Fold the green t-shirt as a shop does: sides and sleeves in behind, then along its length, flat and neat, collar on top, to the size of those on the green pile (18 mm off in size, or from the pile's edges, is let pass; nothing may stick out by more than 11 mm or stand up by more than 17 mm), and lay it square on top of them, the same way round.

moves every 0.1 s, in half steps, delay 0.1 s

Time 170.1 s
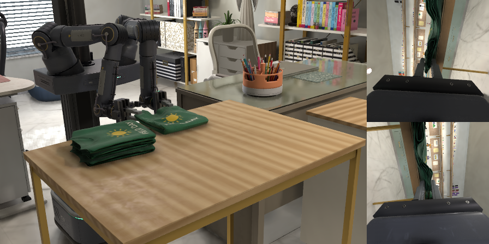C519 R455628645573493432495400504016e429556698 L484628668547492412504600494017e462555714

R501510502 L499510503
R500510504500500500495 L499510503500500500495
R502510503500500500495 L502510503498500501495
R502508503 L502508503
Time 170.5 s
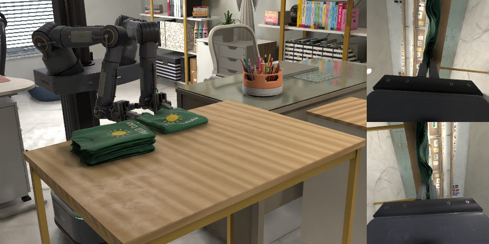C519 R455630645573493432495400504007e429557698 L484630668547493412504600494006e462557714

R501506502 L501506502500500500500
L499504503
hold
hold
hold
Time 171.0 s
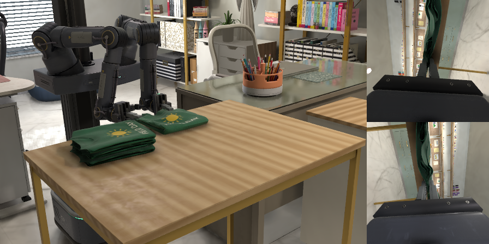C519 R455631645573494432495400504007e428559698 L484631668547493412504600494006e462558714

L501502502
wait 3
R501496502 L500496504501500502500
R501490502501500502500 L502490503
R501482502505500504500 L501482502504500502500
R502478503506500506500 L502476499505500504500
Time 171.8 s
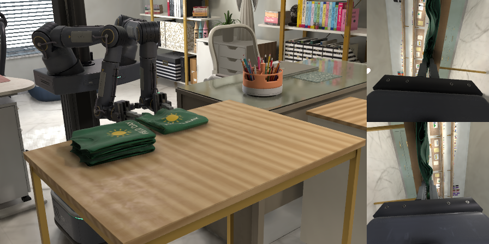C519 R455629645573496432496400503007e429555698 L484629668548495412503600495006e462555714

R501472502506502506500 L500470500508498505500
R502466499506502506500 L503466501509498507500
R505458497509500507500 L504460500510500508500
R505456497512500509500 L505456497511500510500
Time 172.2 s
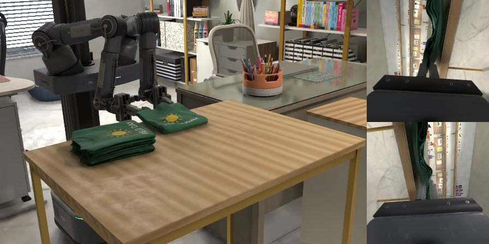C519 R455623644573501431500400499007e428548699 L485623667548501413499600500006e462547715

R507454496512500509500 L507454496512500509500
R506454494512500509500 L508454493512500509500
R509454492513500511500 L509454492513500511500
R509454492513500511500 L509454492513500511500
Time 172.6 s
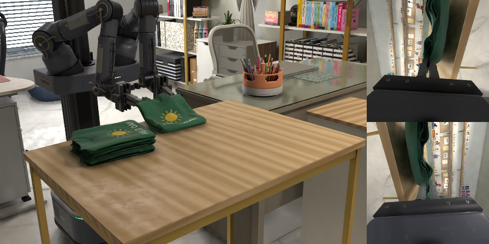C519 R457612643572514432507401488007e423528702 L486612665548514413491599510006e462527721

R509454492512500512500 L509454492513500511500
R510454489512500512500 L511454491512500509500
R511454491512500509500 L511454491512500509500
R509456492512500509500 L509456492512500509500e490442543
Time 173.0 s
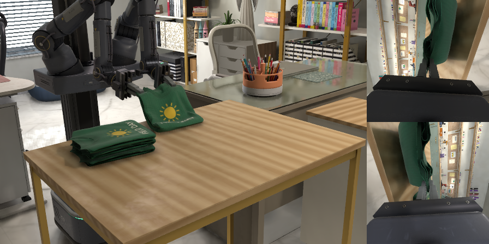C519 R458602640571525434515403479007e416513705 L488602663546525415484597519006e461511730

R511456491512500509500 L511456491512500509500
R513454490512500509500 L513456490511500510500
R512456488511500510500 L512456488511500510500
R512456488511500510500 L512456488512500509500
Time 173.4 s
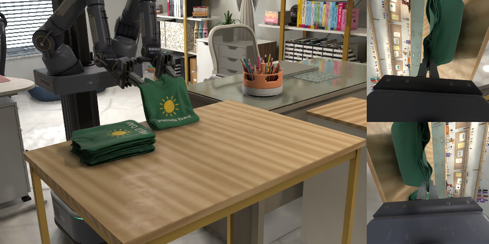C519 R460594638569534436520406472007e409504706 L490594661545534417478594526006e461503738

R512456488512500509500 L512456488512500509500
R513454490512500509500 L513456490512500509500
R511456491511500510500 L511458491512500509500
R511456491511500510500 L511456491511500510500
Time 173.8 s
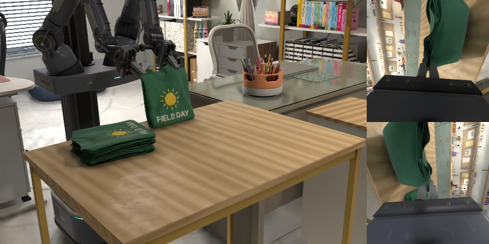C519 R463584635566545440527411464007e398493708 L492584657542545421472589536006e458493749

R509456492511500507500 L511456491510500508500
R509456492510500506500 L510458494510500508500
R509454492509500507500 L510456494509500507500
R509454495510500508500 L510456494509500507500
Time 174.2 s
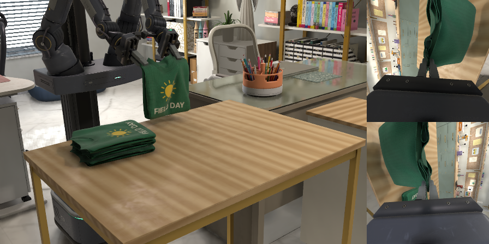C519 R465574632564552443532415457007e390489708 L494574655539553424467585542006e454488754

R510456497510500508500 L510458494509500507500
R509454495509500507500 L510456494510500508500
R507460496509500507500 L507460496509500507500
R508462498508500505500 L507462496508498505500
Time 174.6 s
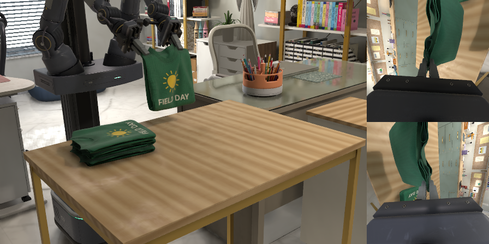C519 R466565630561559447536420452007e383486707 L495565653536559428463580547006e447486756

R506468499506500506500 L506470499506498506500
R504474500505500504500 L507476500505500504500
R504482502504500502500 L508482502504500502500
R504488502 L504488502504500502500
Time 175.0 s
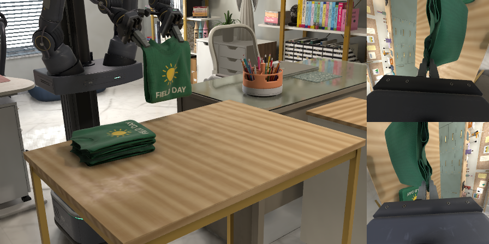C519 R467559629559563449538423449007e380485705 L496559652535563430460577550006e443485755

R502494503501500502500 L501496502
hold
hold
hold
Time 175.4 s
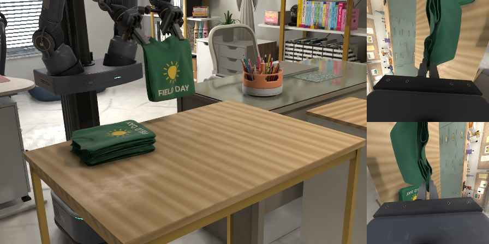C519 R467558629559563450539423449007e380485705 L496558652534564431460576551006e443485755

hold
R501502506
hold
R501502506 L503502505
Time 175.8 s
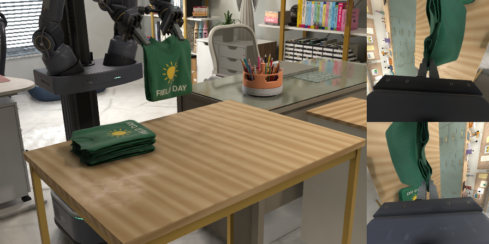C519 R467558629559563450539423449007e380485705 L496558652534564431460576551006e443485755

R501502506
hold
hold
hold
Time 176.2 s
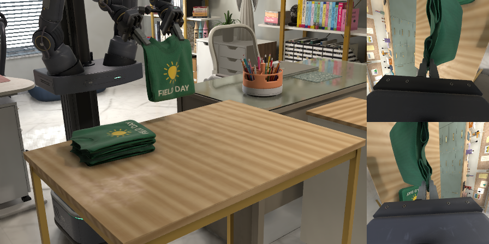C519 R467558629559563450538423449007e380485705 L497558652534564431460576551006e443485755

hold
hold
hold
hold
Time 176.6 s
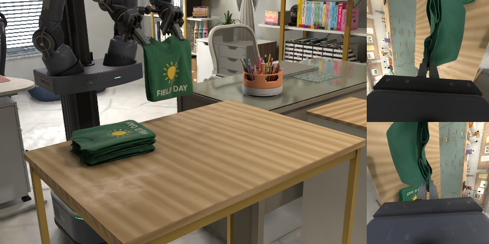C519 R467558629559563450539423449007e380485705 L497558652534564431460576551006e443485755

hold
hold
hold
hold
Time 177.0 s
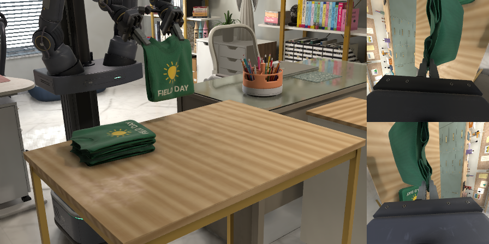C519 R467558629559563450539423449007e380485705 L497558652534564431460576551006e443485755

hold
hold
hold
hold
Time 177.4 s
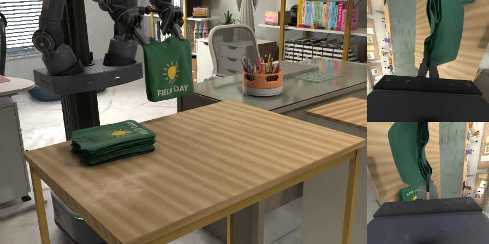C519 R467558629559563450539423449007e380485705 L497558652534564431460576551006e443485755

hold
hold
B500498501
B500495504
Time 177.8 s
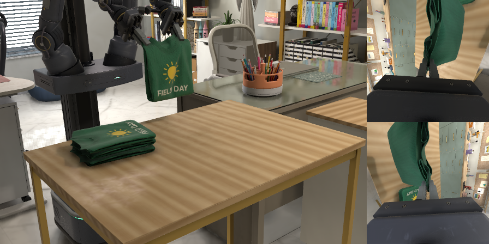C519 R467558629559563450539423449007e380485705 L497558652534564431460576550006e443485755

B499490507
B499486509
B498482512
L502504503 B498478514
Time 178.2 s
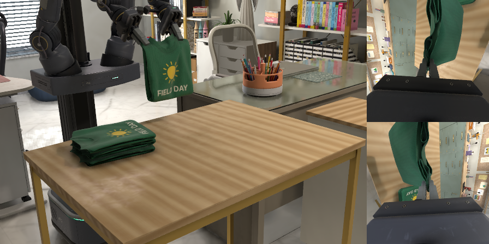C519 R466558628560563451539423450007e378485703 L495558652536564432459576550006e440485754

B498474517
B499471519
B499468523
B500463525
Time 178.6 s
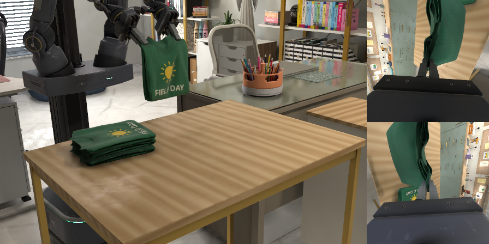C519 R466559628562563455543423452007e371485693 L493559653540564434455576547006e428486748

B499459526
B498455528
B497451531
B498448534
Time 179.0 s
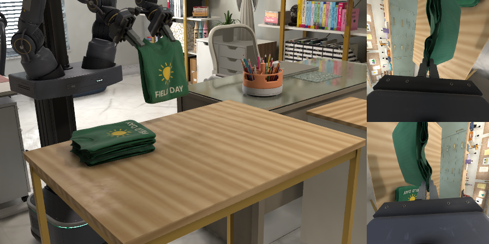C519 R462558624566563459546423455007e364485685 L488559651544564437453576544006e418486743

B498446536
B498442538
B497440539
B497439541
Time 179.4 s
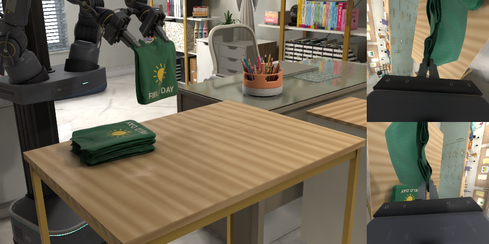C519 R458558619570563467551423461007e353485666 L481559649552564443448576538006e399486731

B497436543
B498432545
B498430546
B497428548
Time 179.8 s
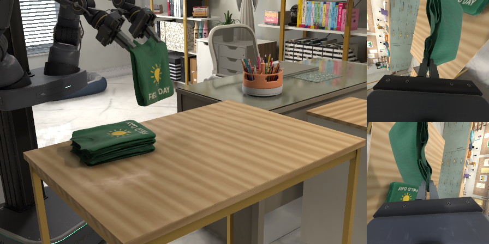C519 R456558614574563477556423468007e345485647 L474559646559564450443576531006e383486717

B497426549
B497427548
B498423551
B498422552
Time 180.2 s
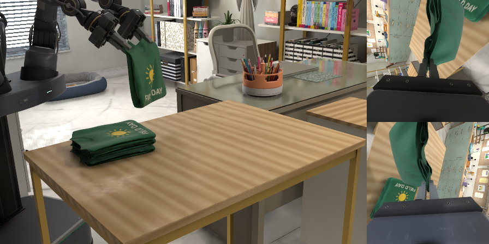C519 R453558608576563487560423476007e339485624 L466559642565564459439576522006e366486699

B498421553
B497421552
B497422552
B497421553
